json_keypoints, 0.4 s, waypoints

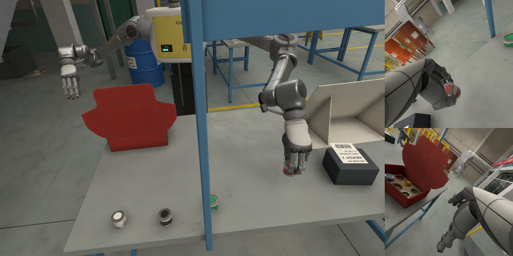R 497 -402 1002, 23 13 -97, 84 48 26, 104, tips 9 -10 133, 25 110 136, 6 112 135, -12 113 132. L 758 552 894, 1 2 -100, -98 -22 -2, 32, tips 15 -26 134, 26 -75 135, 6 -76 135, -11 -46 60. Base. Camera 1356 402 1409, -81 -23 -54, -22 97 -8
{"right": {"points": [469.5, -417.7, 1117.7, 444.8, -432.1, 985.8, 548.5, -372.9, 1017.9], "thumb": [8.7, -10.4, 132.9], "index": [25.1, 110.1, 135.6], "middle": [6.4, 112.3, 135.4], "ring": [-11.6, 113.2, 131.6]}, "left": {"points": [756.2, 549.9, 1014.2, 732.2, 546.6, 893.8, 783.5, 557.9, 894.7], "thumb": [14.6, -26.4, 133.5], "index": [25.8, -74.5, 135.1], "middle": [6.3, -75.7, 135.3], "ring": [-10.8, -46.4, 60.1]}, "base": [0.0, 0.0, 0.000]}

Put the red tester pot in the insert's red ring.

{"right": {"points": [469.6, -418.1, 1117.7, 444.8, -432.3, 985.8, 548.5, -373.2, 1017.8], "thumb": [9.1, -10.5, 133.0], "index": [25.2, 112.2, 135.4], "middle": [6.4, 112.5, 135.3], "ring": [-11.5, 113.0, 131.5]}, "left": {"points": [698.4, 428.6, 1086.9, 685.4, 437.8, 966.5, 722.9, 432.8, 968.0], "thumb": [14.7, -43.4, 129.5], "index": [24.6, -66.1, 133.2], "middle": [6.2, -67.6, 132.5], "ring": [-10.8, -46.4, 60.0]}, "base": [-0.1, 0.0, 0.000]}
